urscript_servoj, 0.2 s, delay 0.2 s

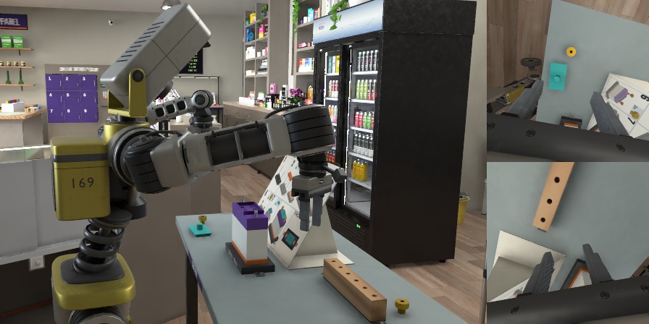R joints 109 37 -109 100 -76 80 -58, 447 -149 148, -1 1 -100, -88 -47 0, 45. L joints 100 82 -80 114 100 -107 -66, 350 378 222, 0 0 -100, 99 -16 0, 72. Torso joints 424. Base. Camera -147 -1109 479, 39 91 -16, 92 -40 1
servoj([1.8938, 0.6438, -1.9000, 1.7480, -1.3277, 1.3992, -1.0168]) # right
rq_move(151) # right
servoj([1.7446, 1.4270, -1.3973, 1.9860, 1.7389, -1.8719, -1.1480]) # left
rq_move(88) # left
set_torso([0.424])
set_base([0.000, 0.000, 0.0000])

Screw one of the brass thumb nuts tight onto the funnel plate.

servoj([1.8256, 0.7791, -1.9462, 1.6156, -1.3940, 1.3713, -1.5718]) # right
servoj([1.7450, 1.4258, -1.3971, 1.9862, 1.7389, -1.8732, -1.1466]) # left
